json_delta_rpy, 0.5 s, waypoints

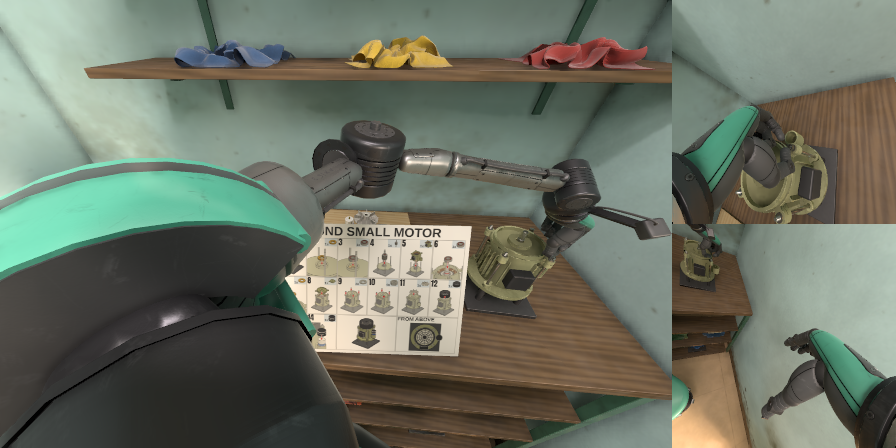R 259 -376 481, 0 0 -100, 99 14 0, 96, tips 15 -12 123, 21 106 124, 4 106 125, -13 107 122, -28 104 102. L 653 120 197, 1 -1 -100, -100 10 -1, 4, tips 18 -33 106, 18 -61 108, 7 -43 74, -10 -40 66, -22 -39 59. Base. Head 57 39. Camera 50 72 586, 42 65 -63, 84 -55 -1

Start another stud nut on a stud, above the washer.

{"right": {"position": {"x": -0.1, "y": 0.2, "z": -0.2}}, "left": {"position": {"x": -26.8, "y": 67.5, "z": 38.8}, "rotation": {"roll": 0.7, "pitch": 0.1, "yaw": 15.2}, "thumb": {"thumb_x": 0.0, "thumb_y": -0.4, "thumb_z": 0.0}, "index": {"index_x": -0.3, "index_y": 0.7, "index_z": -0.2}, "middle": {"middle_x": 0.0, "middle_y": -0.1, "middle_z": 0.5}, "ring": {"ring_x": 0.0, "ring_y": -0.4, "ring_z": 0.4}, "little": {"little_x": 0.0, "little_y": 0.0, "little_z": -0.1}}, "head": {"pan": -0.1, "tilt": 0.0}}
